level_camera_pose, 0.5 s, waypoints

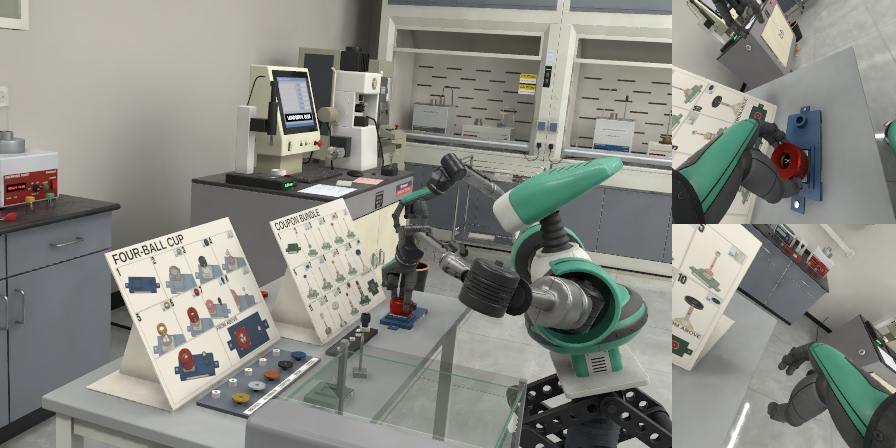R 245 439 2096, -1 100 -1, -88 0 48, 50, tips 15 14 125, 24 80 126, 6 80 126, -10 40 66, -21 39 60. L 205 561 1784, -1 100 -1, 17 -1 -99, 50, tips 18 -14 125, 24 -79 126, 6 -79 126, -10 -43 56, -22 -42 51. Base. Camera 612, 1 20 98, 100 -7 0
R561610774499600499412500548050t500500500i500500500m500500500r500500500l500500500 L551640696499600499517499401050t500500500i500500500m500500500r500500500l500500500 B500500500

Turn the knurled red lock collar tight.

Ri500499500 L551641695499600500423500436035t498467492i498519497m500517496r500501500l501500500
